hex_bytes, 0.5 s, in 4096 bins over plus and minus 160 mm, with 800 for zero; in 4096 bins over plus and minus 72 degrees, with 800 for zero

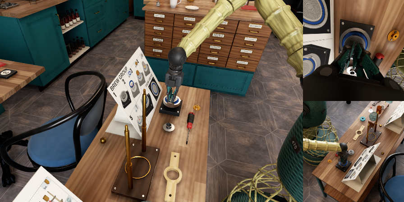R 127 632 823, -1 100 0, 93 1 -37, 9. Camera 718, 2 63 78, 100 -3 0

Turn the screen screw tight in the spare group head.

7FF7EF8008018058D0FFF
